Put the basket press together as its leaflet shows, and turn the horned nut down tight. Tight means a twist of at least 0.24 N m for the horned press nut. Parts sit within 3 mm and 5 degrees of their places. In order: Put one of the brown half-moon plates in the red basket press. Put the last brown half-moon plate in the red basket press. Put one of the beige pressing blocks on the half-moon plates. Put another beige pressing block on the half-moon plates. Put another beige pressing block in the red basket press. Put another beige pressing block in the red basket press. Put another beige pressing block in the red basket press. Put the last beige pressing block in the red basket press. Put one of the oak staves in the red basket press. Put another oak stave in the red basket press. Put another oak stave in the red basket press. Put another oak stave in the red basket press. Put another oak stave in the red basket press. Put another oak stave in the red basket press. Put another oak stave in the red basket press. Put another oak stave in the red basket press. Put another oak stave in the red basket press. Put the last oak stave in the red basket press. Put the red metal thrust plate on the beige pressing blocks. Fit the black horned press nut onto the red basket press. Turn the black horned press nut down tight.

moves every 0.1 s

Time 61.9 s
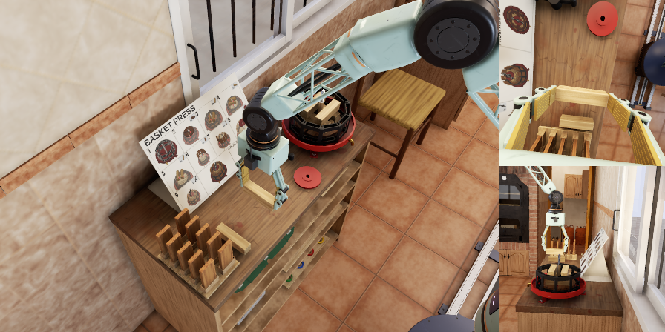C551 R508764440499600499576500435119e584596405

R527480544
R527482544
R526481545
R526481545
R526482544
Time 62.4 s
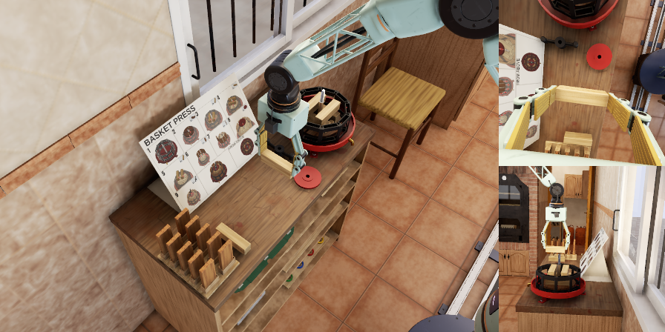C551 R522753464499600499576500435119e597590416

R527482544
R526481545
R526481545
R526482544
R526482544
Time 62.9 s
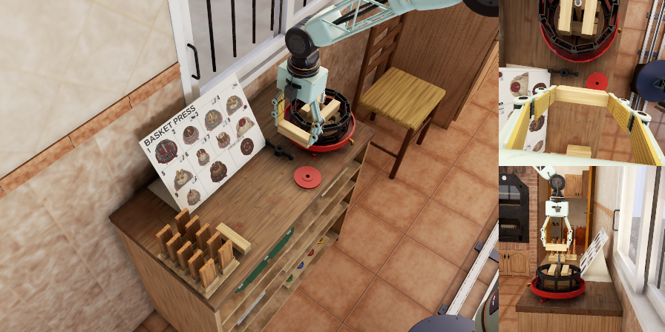C551 R536744487500600499576500435119e608587427

R526481545
R527482545
R527482545
R527482544
R526482544
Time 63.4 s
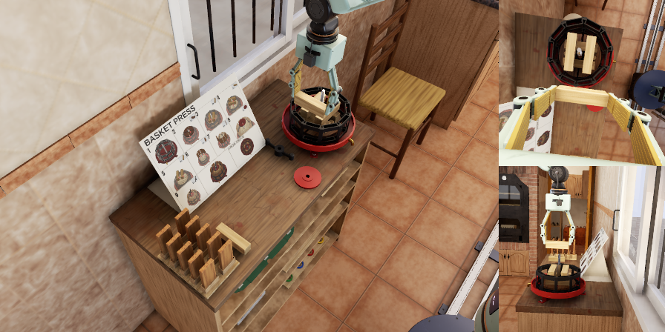C551 R550734510500600499576500435119e618587437

R526482545
R526482545
R526483543
R523486539
R517493529
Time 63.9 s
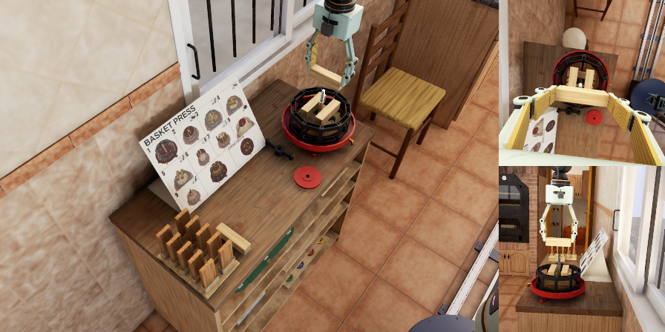C551 R564725533500600499576499435119e627590448

R511502518
R505520508
R501537503
R499550501
R499550500
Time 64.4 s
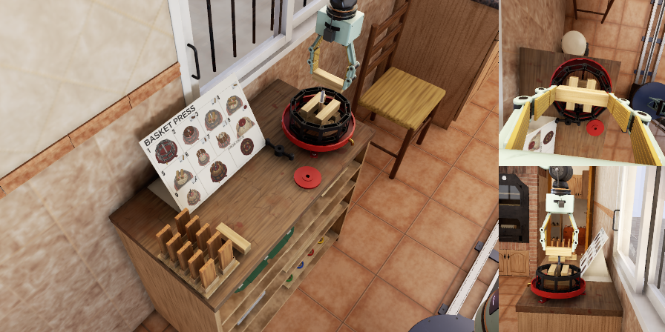C551 R567738538501600499576499435119e626596454

R500539499
R500525500
R501512499
hold
hold
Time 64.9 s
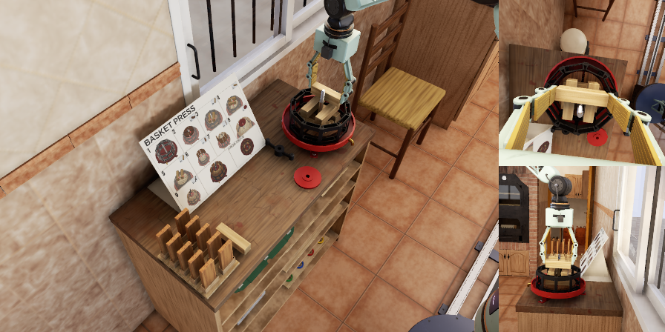C551 R567751538500600500576500435119e623601457

hold
R499503500501500500500
R499506500
R499508500501500499500
R500507500
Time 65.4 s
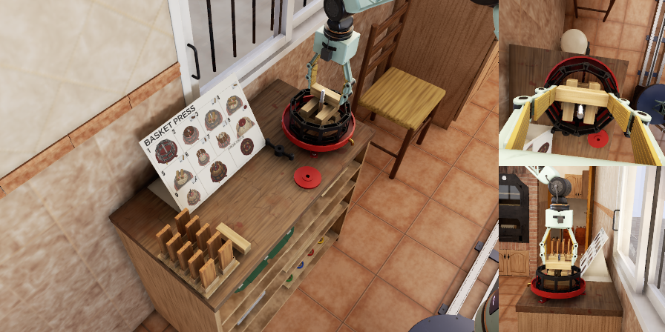C551 R567752538500600501576500435119e623602457

R500505500
hold
hold
hold
R501500500500500500510
R500500500500500500509
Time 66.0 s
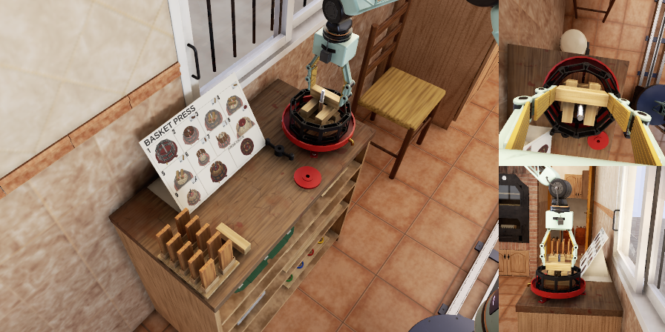C551 R567754538501600501576500435119e622602457

hold
hold
R500498500
R500491500
R500482500
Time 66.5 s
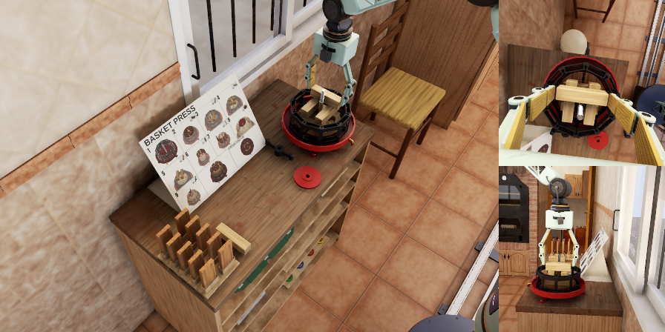C551 R567752538501600501576500435128e622602457

R499475498
R496475494
R488482482
R480490469
R473498458
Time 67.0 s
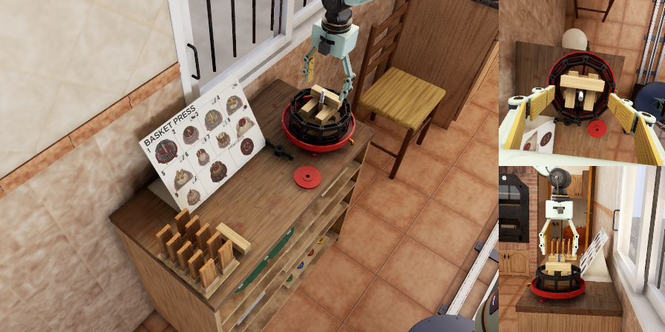C551 R562742531501600501576501435128e622595450

R471504454
R469507453499499500500
R469507453
R470508453
R470509453
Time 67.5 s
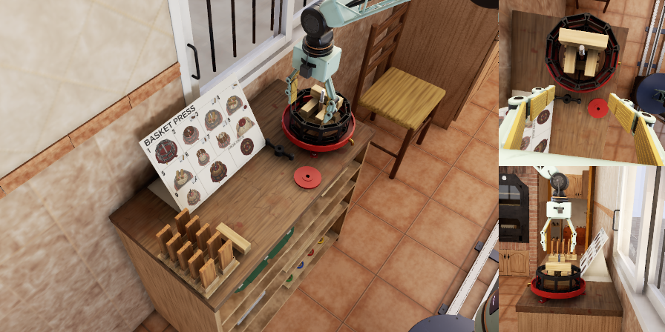C551 R546745507501600502577500436128e612591437

R470509453
R470509453
R470509454
R470509454498500501500
R470509454
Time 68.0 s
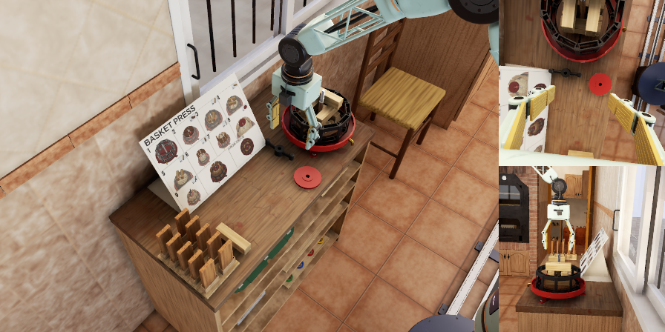C551 R530750482501600502577500436128e602591425

R470510454
R470511453
R470511454
R470512454
R470513454
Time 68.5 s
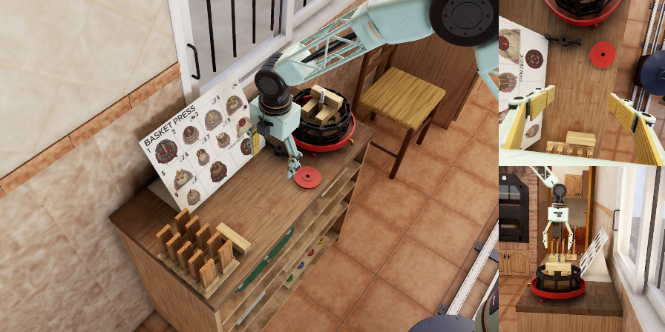C551 R514756458501600501577500436128e591594412

R470514454
R471515455499499502503
R472518456
R472521457499500501504
R471522457
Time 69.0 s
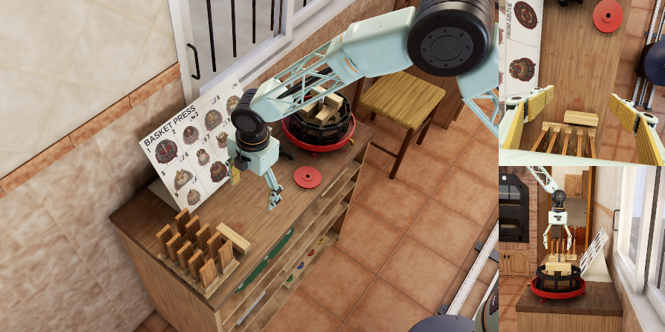C551 R499764434501600501577500436132e579600400

R472524457
R473524458
R476525461
R481522472
R489517483
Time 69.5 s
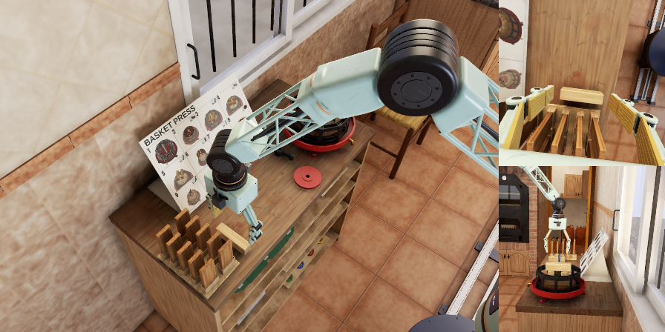C551 R486777414501600501577500436132e567611389

R495509493
hold
hold
R501500501
hold
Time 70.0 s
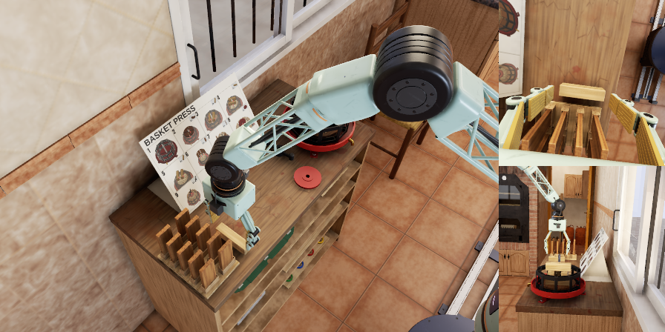C551 R484779412500600500577500436132e566612389

hold
R500508500
R500515500
R500520500
R501517500
